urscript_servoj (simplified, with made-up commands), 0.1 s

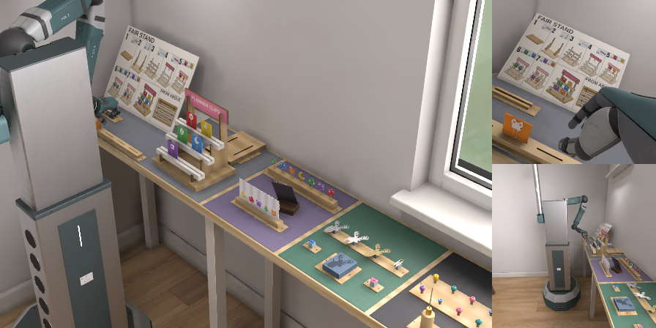R joints 74 72 135 -81 25, 191 -355 911, 33 -24 -91, -8 -97 22, 10, tips 15 29 125, 15 64 125, 7 44 74. Torso joints 850. Base. Camera -1915 881 2245, 63 -56 -54, -67 -74 -1
servoj([1.2957, 1.2564, 2.3648, -1.4130, 0.4399])
rq_move(228)
set_thumb([0.015, 0.029, 0.125])
set_index([0.015, 0.064, 0.125])
set_middle([0.007, 0.044, 0.074])
set_torso([0.850])
set_base([0.000, 0.000, 0.0000])

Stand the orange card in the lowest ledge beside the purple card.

servoj([1.2972, 1.2566, 2.3658, -1.4148, 0.4396])
rq_move(229)
set_thumb([0.014, 0.029, 0.125])
set_index([0.016, 0.064, 0.125])
set_middle([0.006, 0.044, 0.074])
set_base([0.048, 0.000, -0.0005])
